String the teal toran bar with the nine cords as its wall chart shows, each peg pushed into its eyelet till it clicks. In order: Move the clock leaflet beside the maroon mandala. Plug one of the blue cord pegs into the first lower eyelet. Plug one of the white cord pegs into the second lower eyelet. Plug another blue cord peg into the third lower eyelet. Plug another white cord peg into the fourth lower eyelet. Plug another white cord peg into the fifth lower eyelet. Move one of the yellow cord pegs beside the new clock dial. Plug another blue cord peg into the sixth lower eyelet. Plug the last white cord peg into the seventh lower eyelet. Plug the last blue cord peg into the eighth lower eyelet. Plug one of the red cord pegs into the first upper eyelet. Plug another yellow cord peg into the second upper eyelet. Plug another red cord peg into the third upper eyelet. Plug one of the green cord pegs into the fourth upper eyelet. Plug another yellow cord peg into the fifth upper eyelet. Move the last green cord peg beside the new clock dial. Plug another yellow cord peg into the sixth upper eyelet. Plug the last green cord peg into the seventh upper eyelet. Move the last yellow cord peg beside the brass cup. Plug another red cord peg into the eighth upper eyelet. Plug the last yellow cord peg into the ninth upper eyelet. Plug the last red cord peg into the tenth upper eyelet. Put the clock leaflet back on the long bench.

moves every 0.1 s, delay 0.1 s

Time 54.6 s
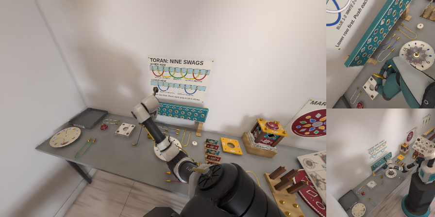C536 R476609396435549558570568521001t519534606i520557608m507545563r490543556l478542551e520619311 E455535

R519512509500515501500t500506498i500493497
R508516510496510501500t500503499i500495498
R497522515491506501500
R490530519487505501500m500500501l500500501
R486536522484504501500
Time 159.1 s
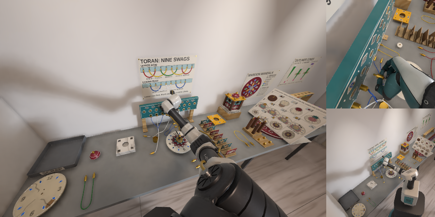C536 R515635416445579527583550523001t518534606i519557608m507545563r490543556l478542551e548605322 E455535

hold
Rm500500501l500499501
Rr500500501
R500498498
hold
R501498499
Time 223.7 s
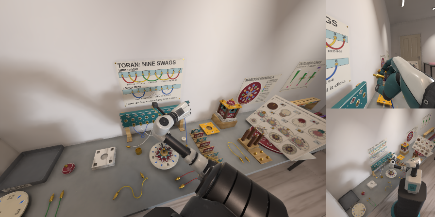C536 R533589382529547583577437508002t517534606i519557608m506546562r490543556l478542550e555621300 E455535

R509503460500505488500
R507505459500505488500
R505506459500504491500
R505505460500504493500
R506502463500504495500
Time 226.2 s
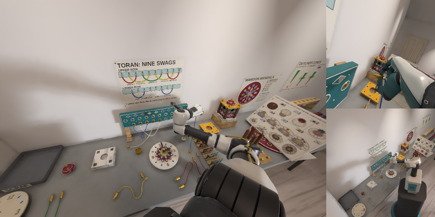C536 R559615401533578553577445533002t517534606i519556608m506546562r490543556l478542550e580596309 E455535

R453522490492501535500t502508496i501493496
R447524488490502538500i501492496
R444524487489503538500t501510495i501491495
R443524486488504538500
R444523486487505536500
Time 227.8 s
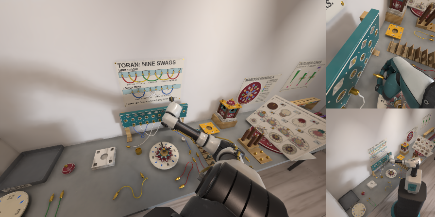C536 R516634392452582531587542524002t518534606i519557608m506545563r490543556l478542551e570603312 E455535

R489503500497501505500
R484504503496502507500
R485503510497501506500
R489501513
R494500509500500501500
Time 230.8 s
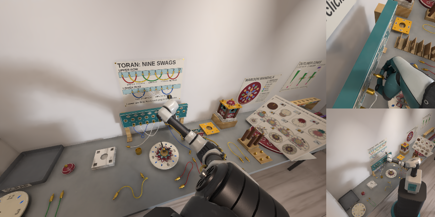C536 R509636401445579528584550522002t518534606i519557608m506545563r490543556l478542551e555610316 E455535

R498498504t500504498
Rt501505498i501494497
Rt501506497i501493496
Rt501507497i501492496
Rt501508496i501491495
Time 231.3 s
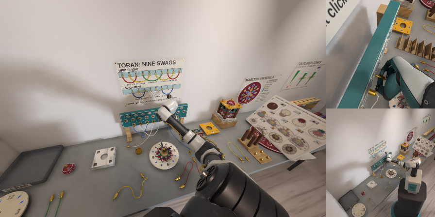C536 R508636403445579529584550522001t517534606i518557608m506545563r490543556l478542551e553610316 E455535

Rt501509496i502490495
R499498500i502490494m500501499
hold
hold
hold
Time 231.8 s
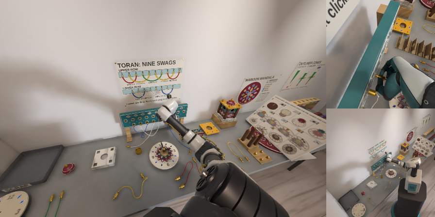C536 R508636403445579529584550522002t517535606i518557609m506545562r490543556l478542551e553610316 E455535

R500498497
R501498494
R501498491t502507497i502491495l500500499
R502498489t501504498i501494496
Rt501503498i501495497
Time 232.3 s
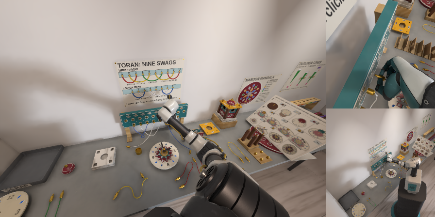C536 R509636400445579529584550522002t518534606i518557609m506545562r490543556l478542551e555610315 E455535

Rm500499501l500500501
hold
hold
R499501502501498500500
R499502504501496500500
R499502504
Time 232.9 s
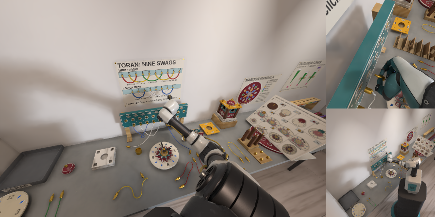C536 R509636400445579529584550522001t518534606i518557609m506545563r490543556l478542551e557609315 E455535

R499500504
R498499504501500500500
R498498504
R498498503
R499498503
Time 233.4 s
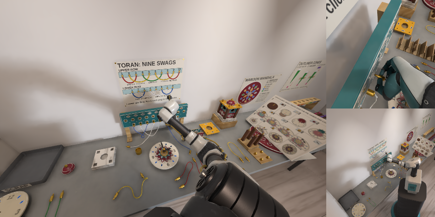C536 R509637402444578528583550525001t518534606i518557609m506545563r490543556l478542551e555610315 E455535

Rt500504498i501494496
R499498502t500505498i501493496l501500500
Rt501506497i502492495
Rt501507497i502491495
Rt502508496i502490494
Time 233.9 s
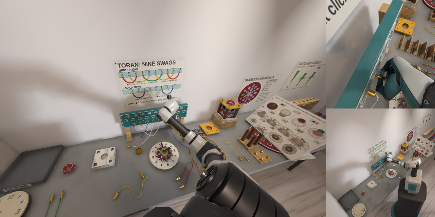C535 R509637403444578528583550525001t517534606i518557608m506545563r490543556l478542551e554610316 E455535

R499498499
R500498496m500501499
R501498492
R502499489t501506498i501493496l500500499
R502498490t501503499i501495497
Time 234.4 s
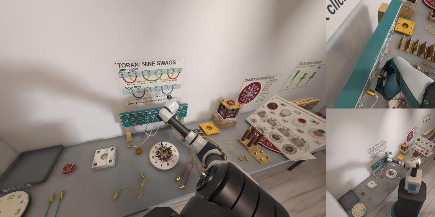C536 R509637402444578528583550525002t517534606i518557608m506545563r490543556l478542551e556610315 E455535

Rm500500501
Rl500500501
Rm500499501
hold
hold
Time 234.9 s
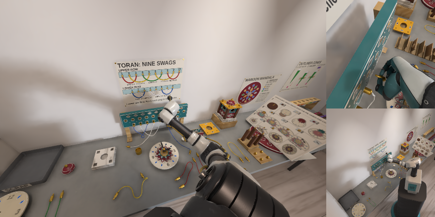C536 R509637400444578528583550525002t518534606i518557608m506545563r490543556l478542551e558609314 E455535

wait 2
R499495502501498500500
R499493504
R499493505501498500500
R499496504501499500500
R498497504
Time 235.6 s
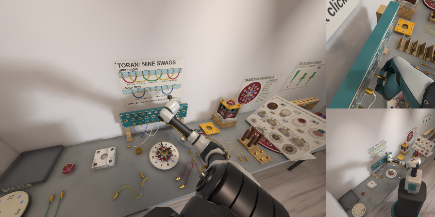C536 R509635401444578527582550527001t518534606i518557608m506545563r490543556l478542551e558609315 E455535

R498498504
R498498503
R498499502
R499498502t500504498l501500500
Rt501505498i501494497
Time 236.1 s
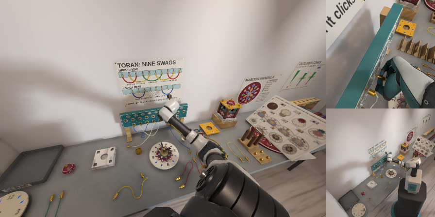C536 R509635403444578528582550528001t517534606i518557608m506545563r490543556l478542551e556609316 E455535

Rt501506497i501493496
Rt502507497i502492496
Rt502508496i502491495
Rt502509495m500501499
hold
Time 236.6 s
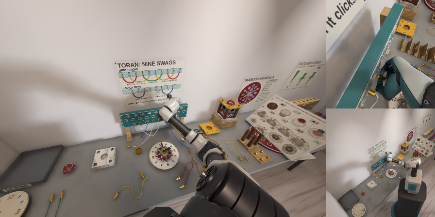C536 R509635404444578528582550528001t517534606i519557608m506545563r490543556l478542551e555609316 E455535

R499498499
R500498496
R502498493
R502498489t501506497i501493496l500500499
R502498490t501503498i500495497
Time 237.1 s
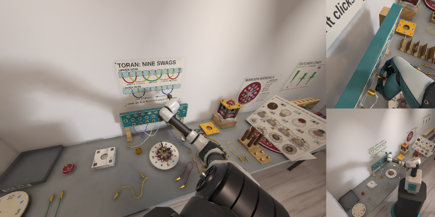C536 R509635402444578528582550528002t517534606i519557608m506546563r490543556l478542551e557609315 E455535

R501498493
Rm500499501l501500501
hold
hold
hold
R498501502
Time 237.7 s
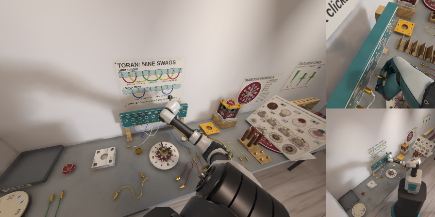C536 R510635400444578528582550528001t518534606i518557608m506545563r490543556l478542551e560608315 E455535

R496505505
R496505505500499501500
R497502504
R498499504501500500500
R498498504
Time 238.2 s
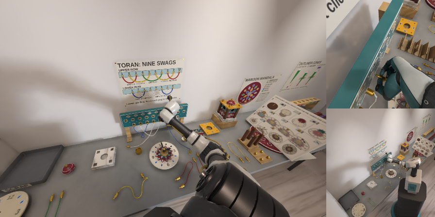C536 R509637402443577527581550529001t518534606i518557608m506545563r490543556l478542551e558609315 E455535

R498498503
R499498503
Rt501504498
Rt501505498i501493496
Rt501506497
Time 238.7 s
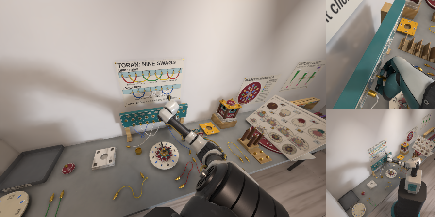C535 R508637404443577528582550529001t517534606i518557608m506545563r490543556l478542551e555610316 E455535

Rt501507497i502492495m500501499
R499498501t502508496i502491494
R499498499t502509496i502490494
R500498496l500500499
R501498493
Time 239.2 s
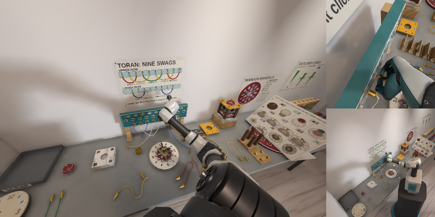C535 R508637404443577528582550529002t517534606i518557608m506545562r490543556l478542551e555610316 E455535

R502498490t501506497i501493496
R502498490t501503499i501496498
Rl500500501
Rm500499501
hold
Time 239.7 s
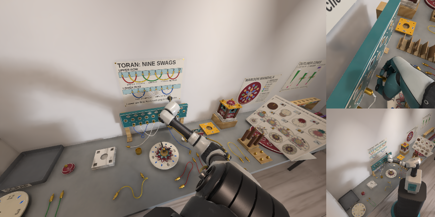C536 R509637400443577528582550529002t518534606i519557608m506546562r490543556l478542551e559609314 E455535

hold
R500498499
R501498497
R504498489500499500500
R506500481501497499500
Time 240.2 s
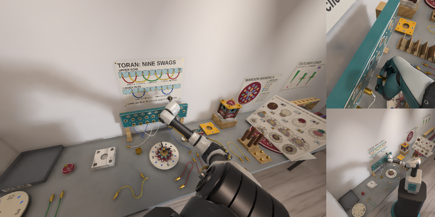C536 R509637400443577528582550529001t518534606i519557608m506545563r490543556l478542551e560609314 E455535

R507504481502492498500
R507509487502487496500
R508514496504481495500
R508519502505475493500
R509523505507471492500
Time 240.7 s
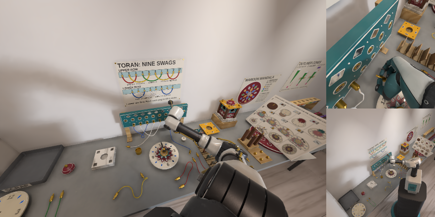C536 R513642394443579520577544546001t518534606i519557608m506545563r490543556l478542551e572604311 E455535

R509524506507470492500t500504498l501500500
R510524505509470492500t500505497i501495497
R511523503509471493500t500506497i501494497
R512525501511470493500t500507497i501493496
R512525500512469493500t500508496i501492495m500501499
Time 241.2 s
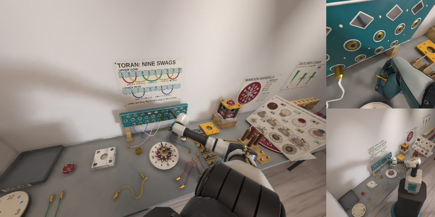C536 R518654396448585503549527583001t518534606i519557608m506545563r490543556l478542551e578601307 E455535

R513526499513469492500i502491495
R512526498514470493500t501509496
R508524497513476494500
R500521497510483496500t501509495
R488519498506490497500
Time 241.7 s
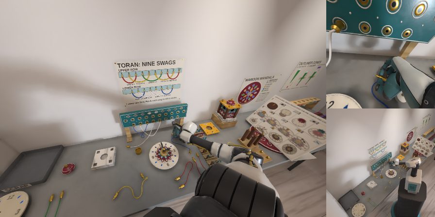C536 R523667395458591499508504600002t518534606i520557608m506545562r490543556l478542551e581601303 E455535

R476519499503495499500
R472518499t501507496i500492495
R476517498t500504498i499495497
R486510499t500503498
Rm500499501
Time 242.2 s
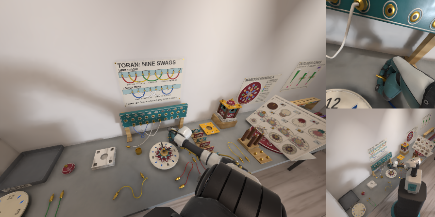C536 R514676395459591500501501600002t518534606i519557608m506545562r490543556l478542551e570614299 E455535

hold
hold
Rt500503499i500497498
R499499499t500501500i500499500
Rt500499500i500501500
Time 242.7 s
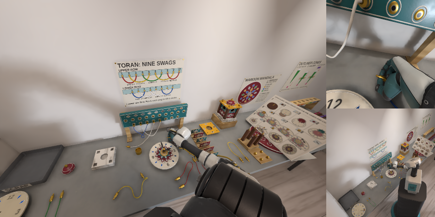C536 R514676396459591500501500600001t518534606i518557608m506544563r490543556l478542551e568616299 E455535

Rt500496501i500503500
Rt500494502i499505500
Rt500493500i499510499m500499505r500498503l501498502
Rt500497499i499507499m500500506r500498506l501498503
Ri500504500m500500506r500500505l501498506
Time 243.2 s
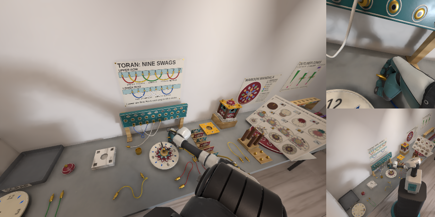C536 R514677395459591500501501600012t518527607i518565608m506544566r490542558l479541552e568616299 E455535

Rm500500506r500500503l500499505
Ri500499500r500500502
Rm500500503r500500502l500500502
R502497499m500500502r500500502l500500502
R504495499501500500500r500500502
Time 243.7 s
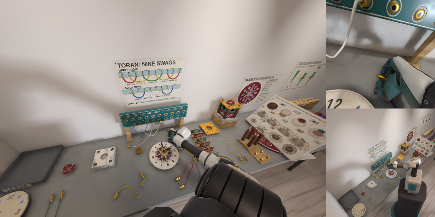C536 R514676395459591500501501600012t518528606i517566608m506544573r490541563l478539558e568616299 E455535

R506494499
R506494499r500499501
R504496499r500499501
hold
Rr500500501
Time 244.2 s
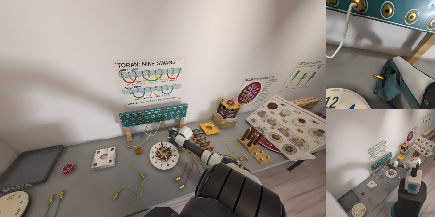C536 R516675395459591501501500600012t518528606i517566608m506544574r490540565l478539559e571614299 E455535

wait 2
R500502500
R499506501
R499506500
hold
R499499499
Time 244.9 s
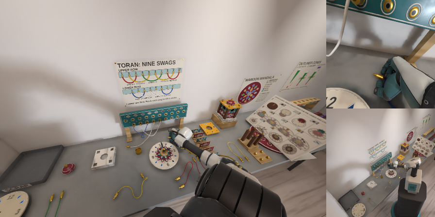C536 R516677396459591501501500600012t518528606i517566608m506544574r490541566l478539559e569615299 E455535

hold
hold
Rt500505500i501495500
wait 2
Ri500495500
Rt499501500i500495500
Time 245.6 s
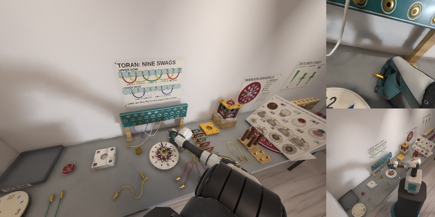C536 R516677396459591501501500600005t518532606i518561608m506544574r490541566l478539559e569615299 E455535

Rt499498500i500495500
Rt500499500i500499500
Rt501504498i501497498m500500498r500500498l501500499
Rt501509497i501494496m500500497r500500497l501500497
Rt501509496i501493495m500500497
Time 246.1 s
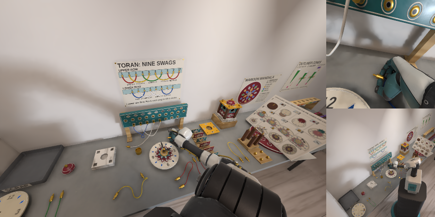C536 R516677396459591501501500600004t518532606i518557608m506544574r490541566l478539559e569615299 E455535

R501492500i501493496m500500497r500500497
R504479500t500504499i501495499m500500497r500500497l501501497
R505468500498502500500t500503499i500496499m500500497
R504464499495506501500m500500497r500500497
R499465499492514503500m500500497r500501497l500500498
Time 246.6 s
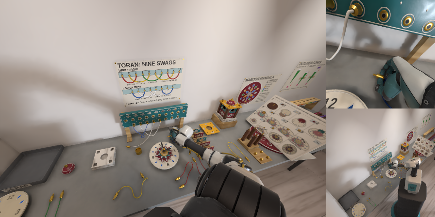C536 R518671396459591501502500600001t518534606i518557608m507544569r490540561l479540555e574611300 E455535

R495468499488522505500i501495497m500500497l500500498
R493470498486529506500m500500497r500501498
R492471498485531507500t500504498i501494497r500501498l500501499
R493472497487531507500t501505498m500501498l500501499
R494474496488530507500t501506497i502493496
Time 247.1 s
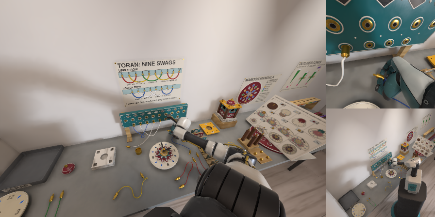C536 R516657395452588500536520591001t518534606i518557608m507544564r490542558l479540552e577604305 E455535

R494474494489531507500t501507496i502492495r499501499l500501499
R494473492490533507500t501508496i502491495
R494472491491533506500m500500499
R494473490492532506500
R494476492493529506500
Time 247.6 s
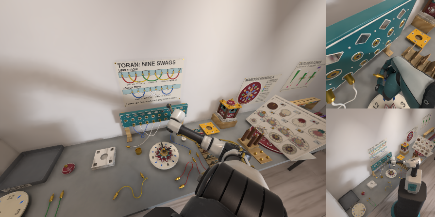C536 R513644393445582513572540557001t518534606i520557608m507545563r490543556l478542551e573603309 E455535

R495479495494526506500
R495484502496519504500
R493489510497512503500t501506497i500492496
R493494513498506501500t501503499i500495498r500501499
Ri500496498
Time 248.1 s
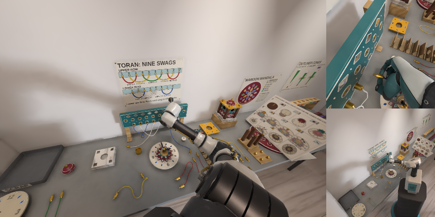C536 R511636394446579528584549523001t518534606i519557608m507545562r490543556l478542551e565606313 E455535

R498498502500501500500m500500501
Rr500500501
hold
hold
hold
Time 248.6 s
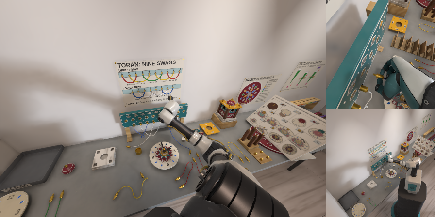C536 R510635396446579528584550520002t518534606i518557608m507545563r490543556l478542551e561608314 E455535

hold
hold
hold
hold
R499499503499500499500
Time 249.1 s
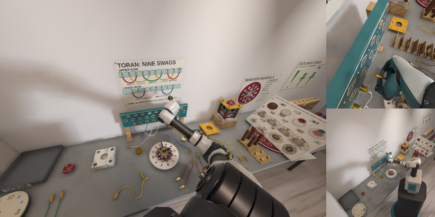C536 R510635396446579528584550520002t518534606i518557608m507545563r490543557l478542551e561608314 E455535

R497499507498501499500
R495499509497501499500
R496499507
R497499505
R499498504
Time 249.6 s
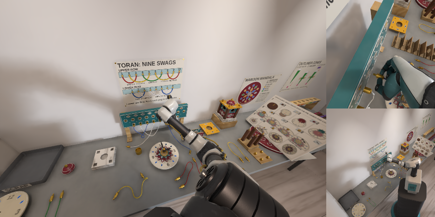C536 R509636399447581526585550518002t518534606i518557608m507545563r490543557l478542551e554610316 E455535

R498498504500501500500
R498498504
R498498505
R498498505
R498498504
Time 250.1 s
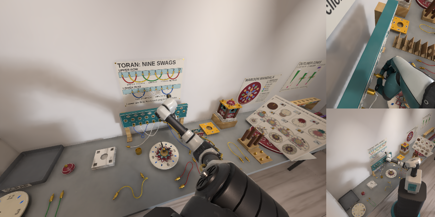C536 R509636401447581526585550517002t518534606i518557608m507545563r490543557l478542551e550610317 E455535

Rt500503499i501495497
Rt500504498i501494496
Rt501505498i502493496r500500499
Rt501506497i501492496
Rt501507497m500500499
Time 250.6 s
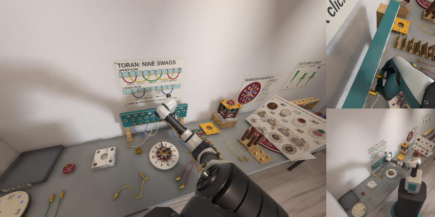C536 R508636403447581526585550517002t518534606i519557608m507545563r490543557l478542551e549610318 E455535

Rt501508497i501491495
Ri502491495
hold
R499498499t501504498i501495497
R500498498t500501500i500499500
Rt500498500i499502500
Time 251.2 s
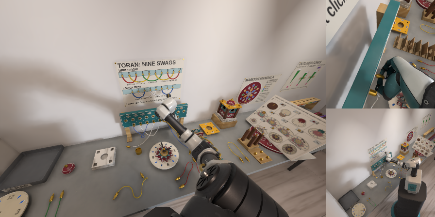C536 R508636402447581526585550517001t518534606i519557608m507545562r490543556l478542551e549610318 E455535

R500498498t500497501i500502500
R500498495
R501499489t500499500
R502500485t500501499
R502501484
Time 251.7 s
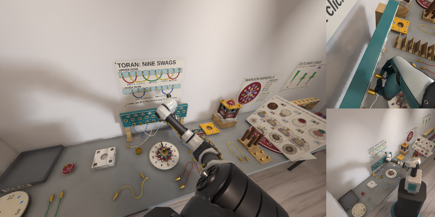C536 R509636401447581526585550517006t517531607i518560608m507545562r490543556l478542551e551610317 E455535

R502501487i499502500m500499503r500499502l500499501
Rm500499507r500500504l501497503
R500499497m500499509r500499504l501498505
Rt500500501r500498507l500499503
Rm500500505l500500502
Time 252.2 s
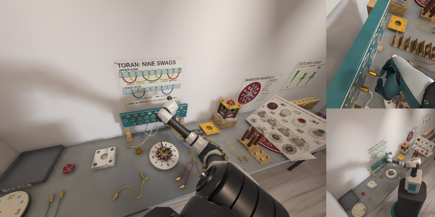C536 R509637396447581527585550517005t518533606i518562608m507543569r490542559l479539554e556610315 E455535

Rt500504501i501495500r500499505l500500505
Rt500505500
R500498500i501495500
Ri500495500
Ri500495500
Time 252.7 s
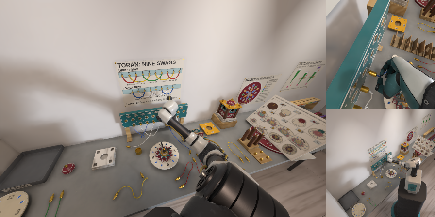C536 R509637396447581526585550517000t518537607i519557608m507543574r490540566l478539560e556610315 E455535

Rt500501500i501495500
Rt500502500i501495499
Rt500504500i501495499
Rt500504500
Rt500505500
